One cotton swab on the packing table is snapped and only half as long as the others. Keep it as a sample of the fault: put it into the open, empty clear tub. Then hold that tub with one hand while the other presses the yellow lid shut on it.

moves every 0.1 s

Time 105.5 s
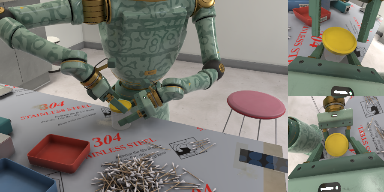C528 R476607439560577522536499407086e380541454 L470621439412542480478500598075e568601503

R496493499 L501500500500500500516
R493485498 L504498501
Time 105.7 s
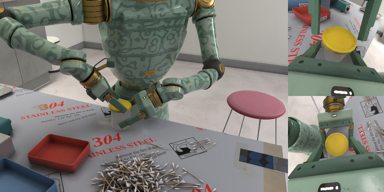C528 R475606439560576522535499407086e379540455 L471621439412542480478500598091e568601503

R489479496 L508496502
R482472494 L514492504
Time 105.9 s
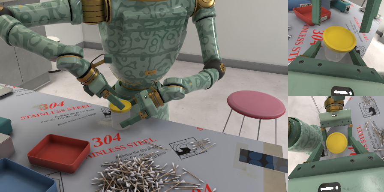C528 R473602438560577522536499407086e378540458 L472621440412542480478500598091e570601504

R477468492 L520488505
R476470491 L526483506
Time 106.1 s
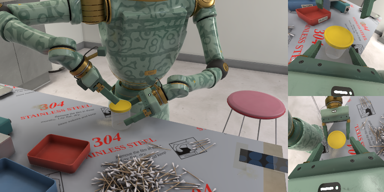C528 R468595437561576522535499406086e375539463 L476618441412542480478500598091e573601505

R478474492 L529479506
R484481494 L528477506
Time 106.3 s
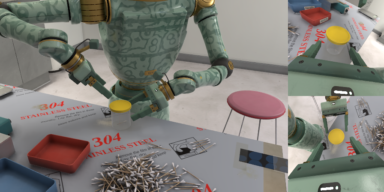C528 R463589435561576522536499407086e373538466 L482614442412542480478500598091e579600506

R489487496e499502506 L524478505
R495494498e500503502 L517483504
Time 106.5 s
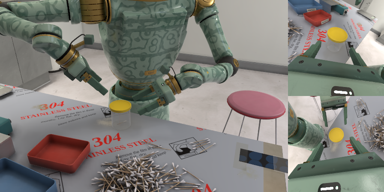C528 R461587434561576522536499407086e372538468 L486610443412542480478500598091e585598506

Re501502500 L510488503
L504494502
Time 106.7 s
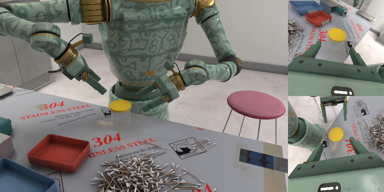C528 R461586434561576522536499407086e372539468 L490607444412542480478500598091e587597506

L501498501
hold
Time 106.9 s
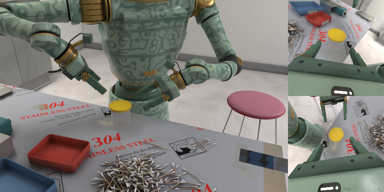C528 R461586434560576522536499407086e372539468 L490606444412542480478500598091e587597506

hold
hold
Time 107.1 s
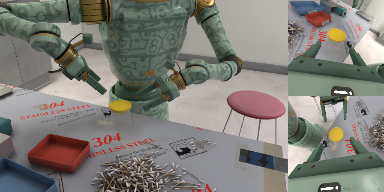C528 R461586434560576522536499407086e372539468 L490607444412542480478500598091e587597506

hold
hold
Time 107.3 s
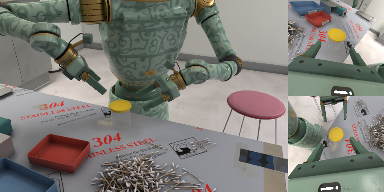C528 R461586434560576522536499407086e372539468 L490607444412542480478500598091e587597506

hold
hold
